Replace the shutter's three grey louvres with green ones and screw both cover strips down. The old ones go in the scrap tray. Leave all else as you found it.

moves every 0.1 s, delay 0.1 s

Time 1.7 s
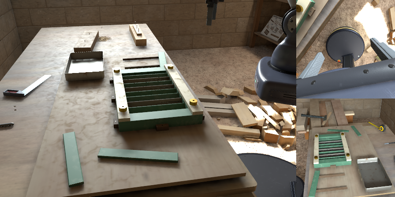C529 R569563539500600500534500594110e624460492

hold
B502500504
B509501515
R500500500 B517503530
B525505544
B531506555
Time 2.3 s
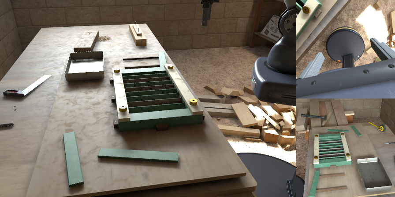C529 R558563533499600500527500596110e616460490

B537507565
B540508570
B541508572
B540508572
B538508568
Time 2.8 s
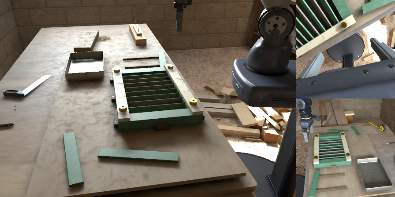C529 R525563509500600500501500600110e592460483

B534507560
B528505549
B519504535
B511502521
hold
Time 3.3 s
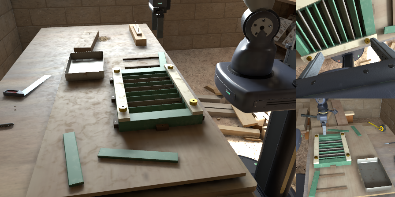C529 R508563490500600500485500599110e578460475

hold
hold
hold
R504506506500521500460
R509513512500542500460
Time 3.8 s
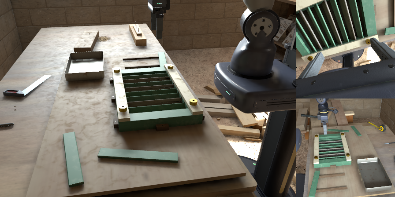C529 R508563490499600500488500599110e578460475

R512516515500551500460
R512515515500551500460
R512516516500553500460
R512516516500553500461
R511516515500553500500
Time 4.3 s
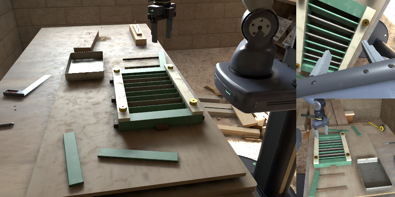C529 R514573499500600500581500559063e576461478

R511516515501553500500
R512516515501554500500
R511515515500552500500
R511516515500552500500
R512516515500553499500
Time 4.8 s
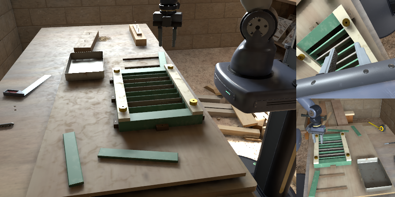C529 R520582508500600500593500464042e573462482

R511516515500553500500
R510516514501552500500
R510517513501553499500
R509518511500553500500
R506518508500549500500
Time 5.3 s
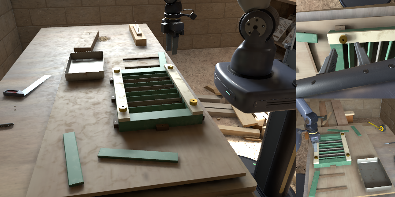C529 R526591515500600499521499402042e568464489

R504517505501543500500
R502512503501528500500
R501505501500513500500
R501501500500504500500
hold
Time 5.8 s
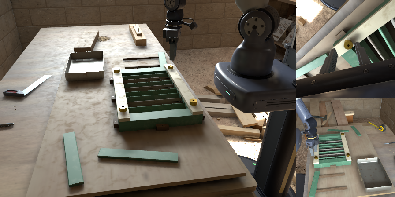C529 R527597516500600500476500403042e564466492

hold
hold
R496511498
R492522497
R493525498
R497522499
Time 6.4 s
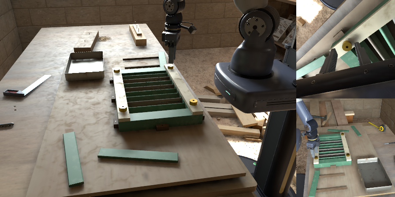C529 R525603516500600500477500403042e557470495

R500513500
hold
R501500500
R501500500500500500460
R500500500500500500460
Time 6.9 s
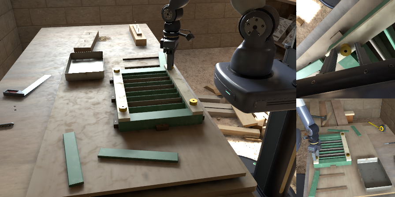C529 R524608516500600500477500403040e554472497

R500499500500500500464
hold
hold
hold
R501499500500497500500
R501499500500478500500
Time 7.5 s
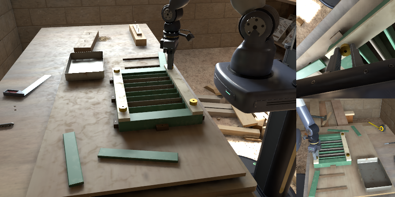C529 R524608516500600500477500403023e554472497

R501499500500456500500
R500499500500446500500
R500499500500444500500
R500499500500444500500
R500499500500445500500
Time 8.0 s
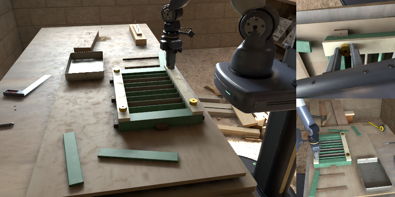C529 R524608515500600500557500418023e554472497

R500499501499445500500
R500499501499445500500
R500499501499445500500
R500499500500446500500
R500499500500446500500
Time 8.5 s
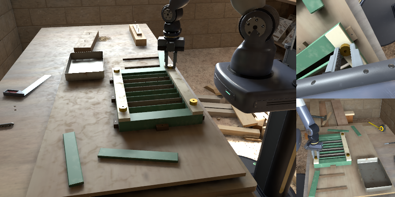C529 R524607515500600500600500506023e554472497

R500499500500444500500
R500499500499444500500
R500499500499446500500
R500499500500445500500
R500499500500444500500
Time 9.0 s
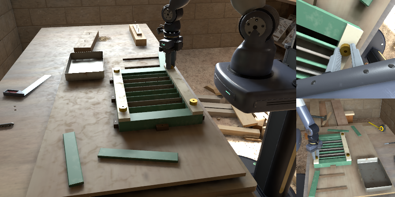C529 R524607516500600500547500588023e554472497

R500499500499444500500
R499499500499445500500
R499499500499444500500
R499499500499444500500
R500499499499445500500
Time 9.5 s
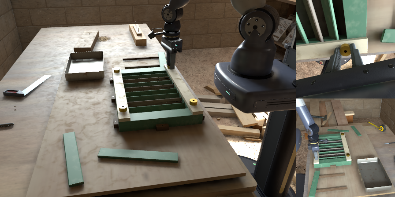C529 R524607516500600501447500585023e554472497

R500499499499446500500
R500499499499444500500
R500499499499445500500
R500499499499444500500
R500499499499445500500
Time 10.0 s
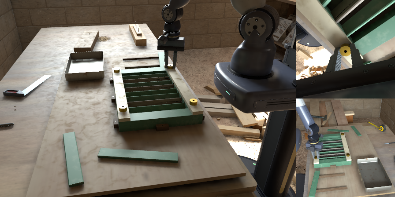C529 R524607516500600501400500499023e554472497

R500499499499445500500
R500499499499450500500
R501499499499468499500
hold
R501499499499498500500
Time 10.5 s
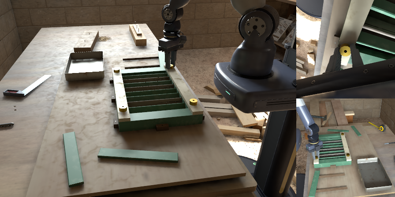C529 R524607516500600500431500427023e554472497

hold
hold
R501499499499500500510
hold
hold
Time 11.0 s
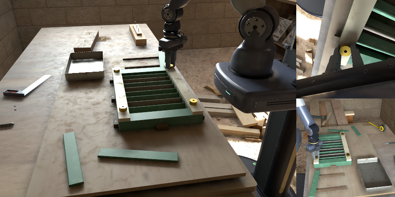C529 R524607516500600500432500427032e554472497

R500500500
R500500500500504500500
R500500500500524500500
R500500500500544500500
R501500500500553499500
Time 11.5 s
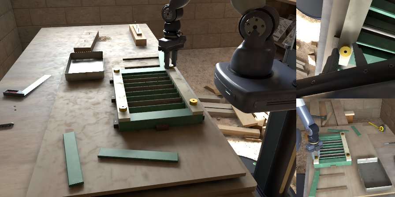C529 R524607516500600500416499445033e554472497

R501500500500556499500
R500499500501556500500
R500499500501556500500
R500500500500556500500
R500500500500556500500
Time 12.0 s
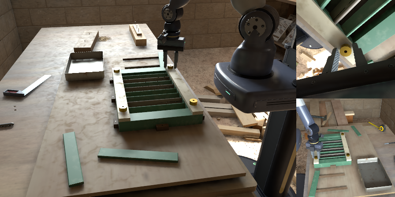C529 R524607516500600500410500545033e554472497

R500500500500556500500
R501500500500555500500
R501500500500555500500
R500499500500557499500
R500499500500556499500
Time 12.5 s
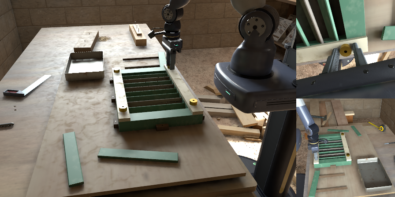C529 R524607516500600500494500600033e554472497

R500500500500556500500
R501500499500556500500
R501500499500556500500
R500499500501556500500
R500499500501556500500
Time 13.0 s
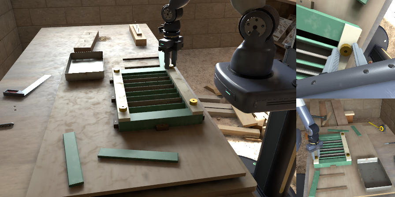C529 R524607515500600500583500556033e554472497

R500500500500556500500
R501500500500556500500
R501500500500556500500
R500500500500556500500
R500500500500557500500
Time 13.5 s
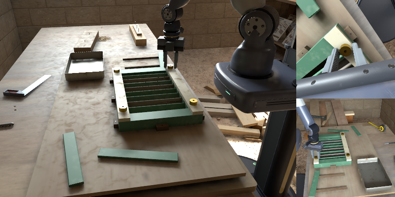C529 R524607516500600500590500456033e554472497

R500499500500556500500
R501499500501555500500
R501500500501552500500
R500500500500533500500
R500500500500512500500
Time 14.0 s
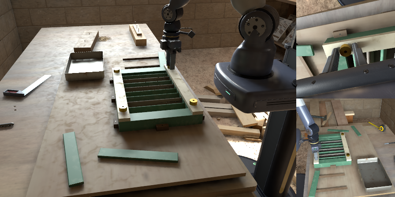C529 R524607516500600500513500401033e554472497

hold
R500499500500500500467
R500499500
hold
hold
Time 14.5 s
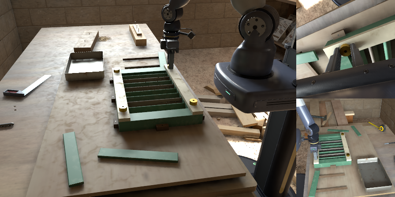C529 R524607516500600500508500400023e554472497

R501500500500496500500
R501500500500476500500
R501500500500456500500
R501500500500447500500
R501500500499444500500
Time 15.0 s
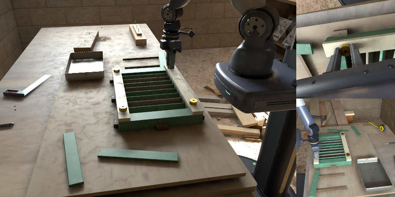C529 R524607516500600500550500413023e554472497

R500500500499444500500
R500500500499443500500
R500500500499444500500
R500500500499444500500
R500500500500445500500
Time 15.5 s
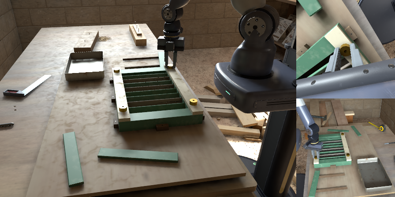C529 R524607516500600500600500500023e554472497

R500500500500444500500
R500500500500444500500
R500500500499444500500
R500500500499444500500
R500500500500444500500
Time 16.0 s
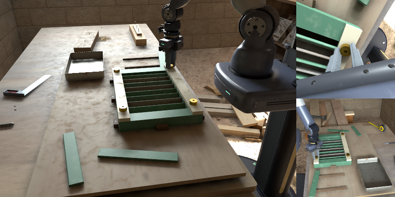C529 R524607516500600500551500586023e554472497

R500500500500443500500
R500500500500443500500
R500500500499444500500
R500500500499445500500
R500500500499443500500
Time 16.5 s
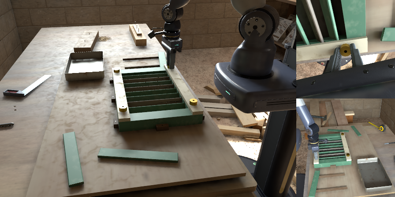C529 R524607516500600500450500587023e554472497

R500500499499444500500
R500500499499444500500
R500500499499444500500
R500500499499444500500
R500500499499444500500
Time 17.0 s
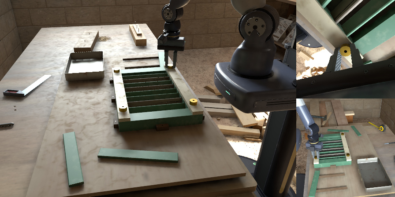C529 R524607516500600500400500500023e555472497

R500500499499443500500
R500500499499447500500
R500500499499467500500
hold
hold
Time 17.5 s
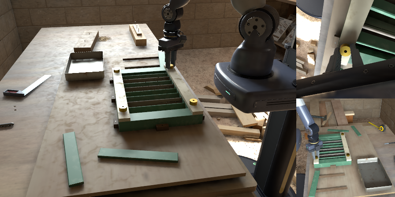C529 R524607516500600500431500427023e555472497

R500500499499500500500
hold
hold
R500500499500501500510
hold
R501500500499500500500
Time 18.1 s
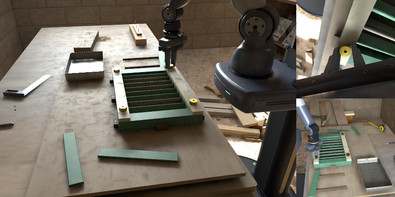C529 R524607515500600501432500427033e554472497

hold
R500500500500504500500
R500500500500524500500
R500499500500544500500
R501499500500554500500
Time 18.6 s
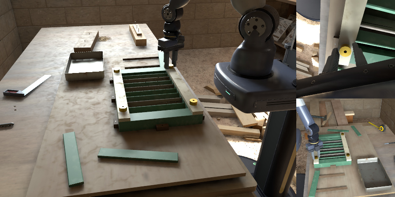C529 R524607516500600500411500454033e555472497

R501500500500555500500
R500500500500556499500
R500500500500556499500
R500500500500556500500
R501500499500556500500
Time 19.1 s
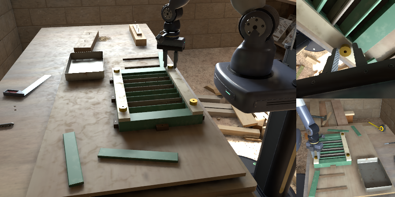C529 R524607516500600500416500554033e554472497

R501499500501556500500
R500499500501555500500
R500500500500556500500
R500500500500556500500
R500500500500557500500
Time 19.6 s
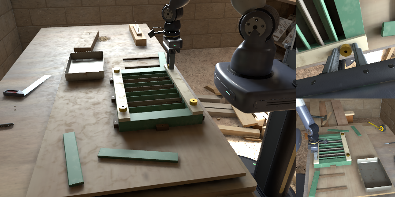C529 R524607516500600500503500600033e554472497

R500499500500557500500
R501500500500556500500
R501500500500556500500
R501500500500557500500
R500499500500556500500
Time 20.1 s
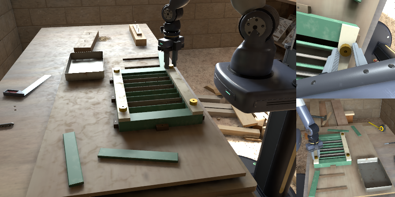C529 R524607516500600500589500546033e554472497

R500499500500556500500
R500500500500556500500
R500500500500556500500
R500500500500555500500
R501500499500555500500
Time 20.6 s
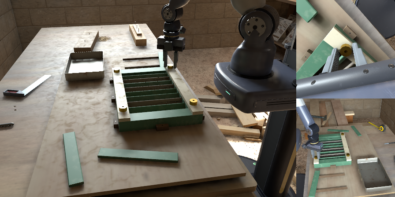C529 R524607516500600500584500446033e554472497

R501500499500555500500
R500499500501556499500
R500499500501552499500
R500500500500533500500
R501500500
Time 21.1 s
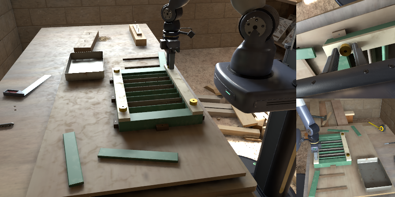C529 R524607516500600500510500401033e554472497

R501500500500502500500
R500500500500500500467
R500500500
hold
hold
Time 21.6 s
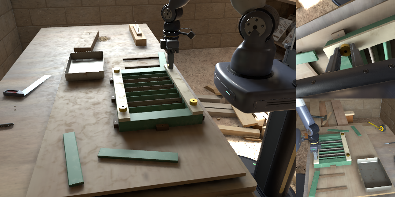C529 R524607516500600500509500400023e554472497

R501499500500496500500
R501499500500477500500
R501499500500456500500
R501499500500446500500
R501499500500444500500
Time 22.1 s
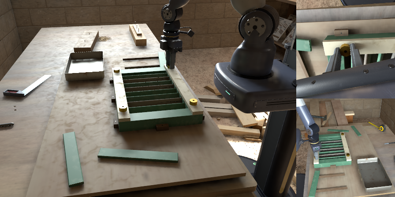C529 R524607516500600500559500419023e554472497

R501499500499443500500
R501499500499444500500
R500499500499444500500
R500499500499444500500
R500499500499445500500
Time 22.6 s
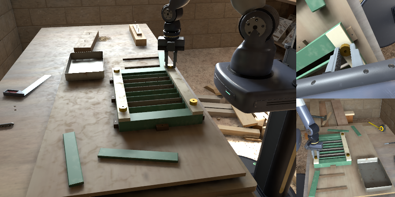C529 R524607516500600500599500511023e554472497

R500499500499444500500
R500499500499444500500
R500499500500444500500
R500499500500443500500
R500499500499443500500
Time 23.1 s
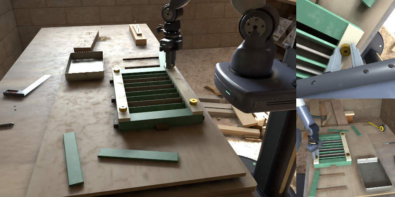C529 R524607516500600500541500591023e554472497

R500499500499444500500
R500499500500444500500
R500499500499444500500
R500499500499444500500
R500499499499444500500
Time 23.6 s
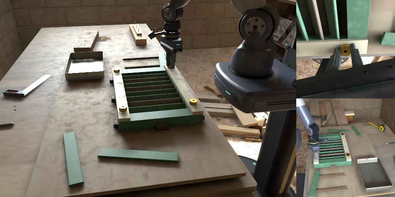C529 R524607516500600500442500581023e555472497

R500499499499443500500
R500499499499444500500
R500499499499444500500
R500499499499443500500
R500499499499443500500
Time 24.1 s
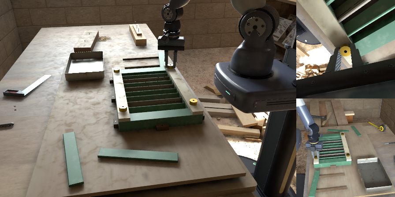C529 R524607516500600501401500489023e555472497

R500499499499444500500
R500499499499448500500
R500499499499467500500
R501499499499488500500
hold
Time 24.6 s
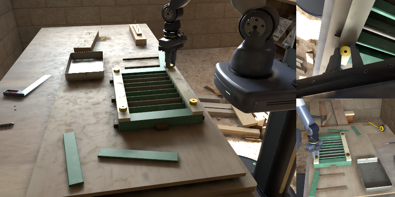C529 R524607516500600500432500427023e555472497

hold
R501499499499501500510
hold
hold
R500500500
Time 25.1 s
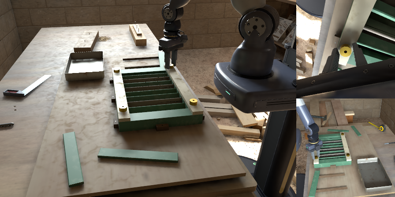C529 R524607515500600500431500427033e555472497

R500500500500504500500
R500500500500523499500
R500500500500544499500
R500500500500553500500
R501499500501556500500
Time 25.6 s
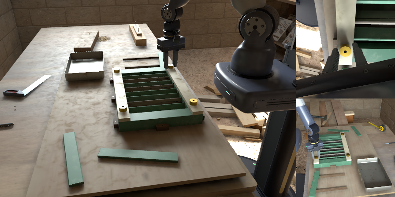C529 R524607516500600500404500473033e555472497

R501499500501556500500
R500500500500556500500
R500500500500557500500
R500500500500556500500
R501500500500556500500
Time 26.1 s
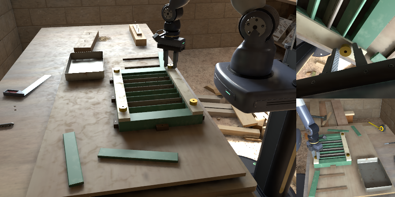C529 R524607516500600500429500570033e555472497

R501500500500556500500
R500499500500556500500
R500499500500556500500
R500500500500555500500
R500500500500556499500
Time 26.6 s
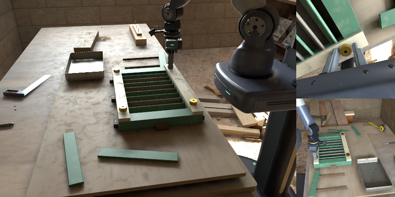C529 R524607516500600500524500597033e555472497

R500500500500557499500
R501499500500557500500
R501499499500556500500
R501500499501555500500
R500500500501556500500
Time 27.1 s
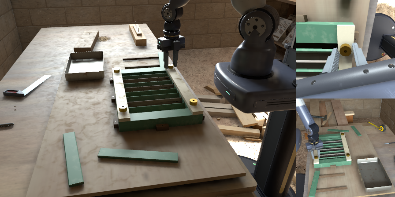C529 R524607516500600500596500527033e555472497

R500500500500556500500
R500500500500556500500
R500500500500557500500
R500499500500556500500
R501499500500556500500
